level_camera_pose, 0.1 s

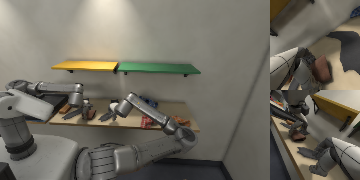R -144 559 771, -15 94 31, -42 -34 84, 31, tips 15 27 134, 24 74 135, 6 75 135, -11 75 131. L -338 587 838, -2 99 14, 10 14 -98, 73, tips 11 -6 134, 25 -96 136, 7 -96 136, -12 -96 131. Base. Camera 622, 1 42 91, 100 -2 0
R464640443485594531458466584031t500500500i500500500m500500500r500500500 L416647459498599514510514402073t500500500i500500500m500500500r500500500 B500500500

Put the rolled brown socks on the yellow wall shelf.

Rt499500500 L416649460498599513510513401073
